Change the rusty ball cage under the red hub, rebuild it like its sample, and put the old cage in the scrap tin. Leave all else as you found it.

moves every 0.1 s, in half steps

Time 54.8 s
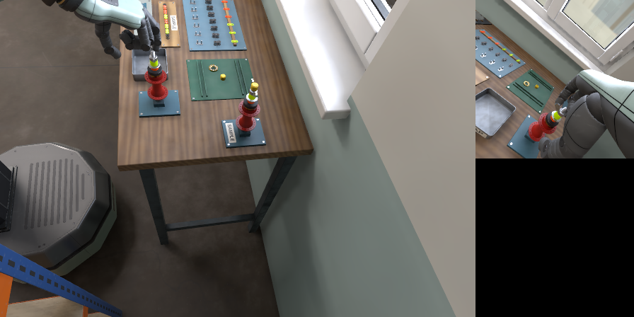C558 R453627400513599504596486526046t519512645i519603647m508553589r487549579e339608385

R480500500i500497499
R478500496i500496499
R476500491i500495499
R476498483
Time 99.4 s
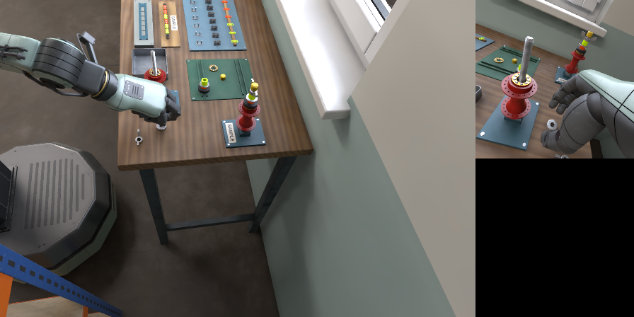C558 R464657379506596529600494498045t519524648i530588650m508588650r487548579e349609385

R488492502532520495500
R486494504532518497500
R486494504532518495500
R486494502530520495500
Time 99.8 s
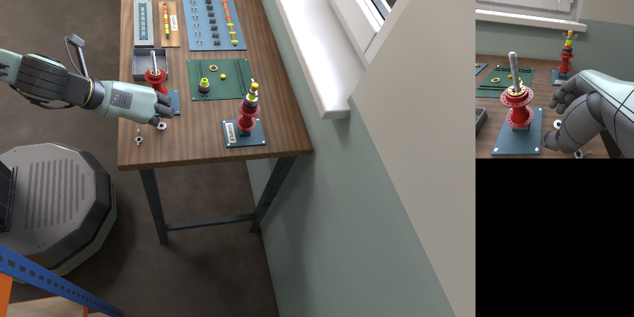C558 R461655380515586549598493482045t519524648i530588650m508588650r487548579e344609387

R486494504532520495500
R486494504532520495500
R484496504532520497500
R486496504532520495500
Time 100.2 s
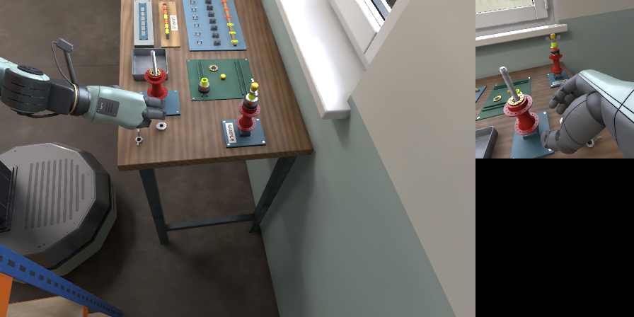C558 R459653382526571566594497466045t519524648i530588650m508588650r487548579e338608390

R486496506532520495500
R486494508530520495500
R490496514530518495500
R499498524528516497500
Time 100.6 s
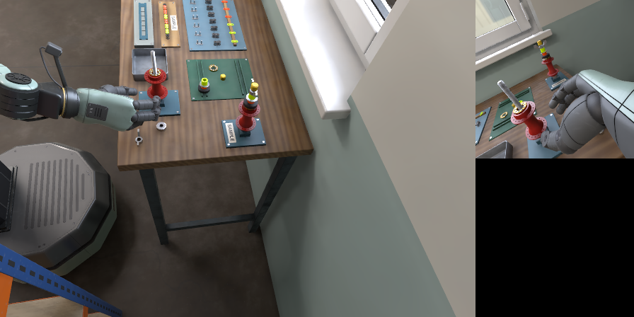C558 R457651385538553575588504453045t519524648i530588650m508588650r487548579e333607393

R513498538516510498500
R527498547
R527500547500500500500
R521500538
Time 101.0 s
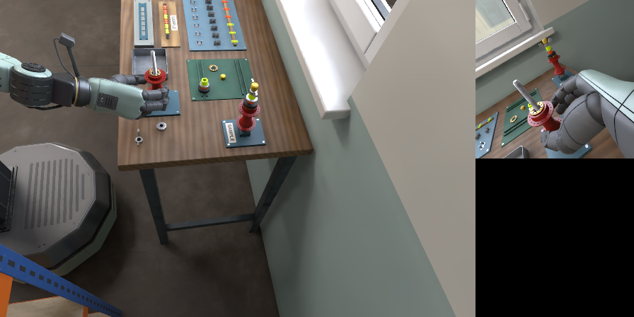C558 R462651395541550577587505451045t519524648i530588650m508588650r487548579e331607391

R512500520
hold
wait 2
Rt500501500m500499500
Rt500504500i500496500m500495500
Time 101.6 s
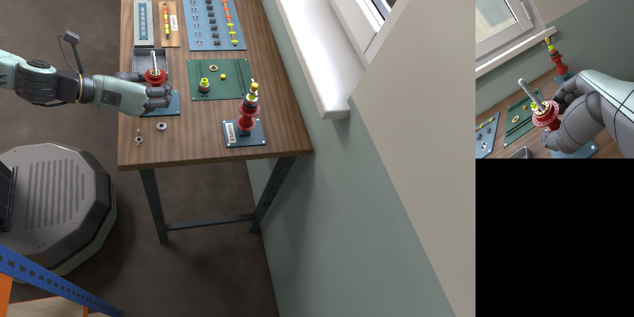C558 R463651396541550577587505451044t520524648i530588650m508587650r487548579e331607390

Rt500508500i500492500m500492500
Rt500510500i500490500m500490500
Rt500510500i500489500m500489500
Rt500509500i500491500m500495500
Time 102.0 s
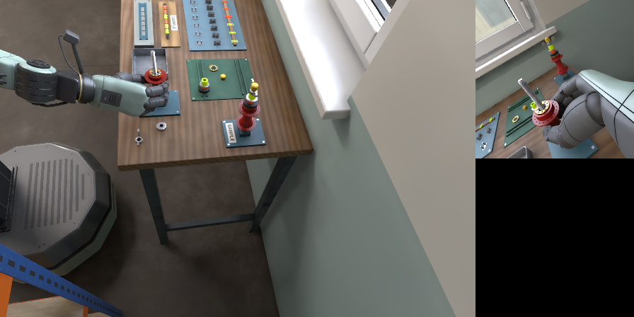C558 R463651396541550577587505451022t520535649i530576650m508575650r487548579e331607390

Rt500497500i500496500
Rt500502499i500500499m500497499
Rt501510497i500497499m499494498r500500498
Rt502518495i499494498m499492497r500500496
